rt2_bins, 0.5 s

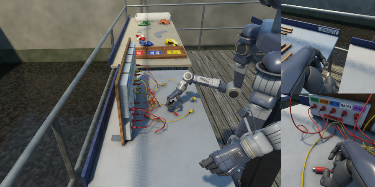R 450 -98 29, -18 51 -84, 93 37 4, 12, tips 18 27 106, 17 66 108, 6 43 74, -10 40 66, -22 39 59. L 297 462 242, 49 -37 -79, -64 -77 -3, 15, tips 17 -26 106, 17 -68 108, 7 -44 74, -10 -40 66, -22 -39 60. Base. Camera 390 963 809, 22 -82 -53, -97 -24 -3

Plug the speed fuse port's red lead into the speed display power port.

0 121 134 117 127 128 166 221 128 128 128 128 128 128 128 128 128 128 128 128 128 128 128 128 128 128 128 128 128 215 128 128 128 128 128 128 128 128 128 128 128 128 128 128 128 128 128 128
